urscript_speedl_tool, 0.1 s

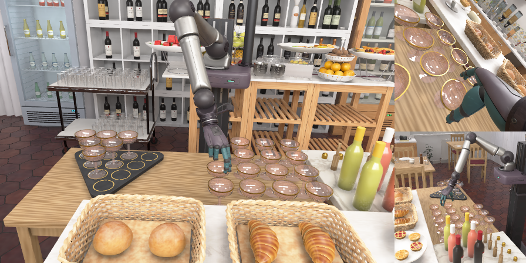R 99 514 935, 0 100 0, 44 0 -90, 96, tips 15 -12 123, 24 106 124, 7 106 126, -10 40 66, -22 39 60. Base. Camera 639, 1 39 92, 100 -4 0

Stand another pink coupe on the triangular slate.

speedl(in_tool([-0.001, 0.000, 0.062, 0.00, 0.00, 0.00]), a=5)
rq_move(0)
set_thumb([0.000, 0.000, 0.000])
set_index([0.000, 0.000, 0.000])
set_middle([0.000, 0.000, 0.000])
set_ring([0.000, 0.000, 0.000])
set_little([0.000, 0.000, 0.000])
set_base([0.000, 0.000, 0.00])
